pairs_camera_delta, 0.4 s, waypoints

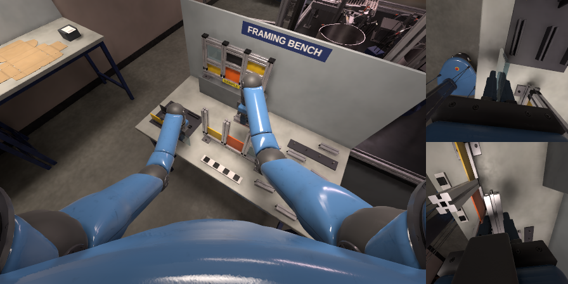R 159 -111 864, 4 53 85, 56 -72 42, 29. L -171 -27 954, -4 47 88, 55 -72 42, 9. Base. Camera 909, 0 -50 -86

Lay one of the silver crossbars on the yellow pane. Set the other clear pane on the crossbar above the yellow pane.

R: position x=-81 y=-48 z=-41 rotation rx=+2.0 ry=-0.6 rz=-0.2 grip=-10 | L: position x=-1 y=+0 z=+1 grip=-8 | base forward=+0 left=+0 turn_left=+0.0
